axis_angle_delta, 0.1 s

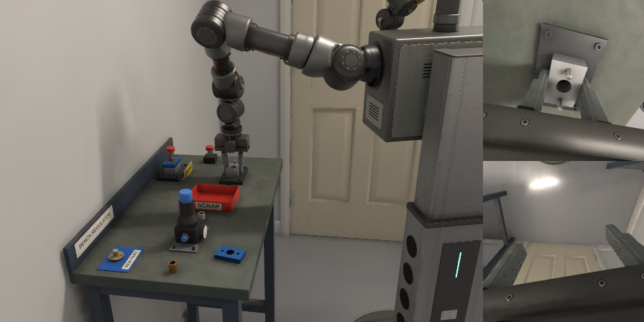R 457 -23 273, 0 0 -100, 0 100 0, 110. L 283 560 32, 0 0 -100, -28 -96 0, 39. Base. Camera -1099 655 649, 92 -8 -39, -10 -99 -4

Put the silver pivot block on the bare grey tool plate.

right position: 0.0 0.0 0.0
left position: 0.0 0.0 -0.1; rotation: 1.00 0.03 0.00 0.6; gripper: 5.2
base: 0.0 0.0 0.0
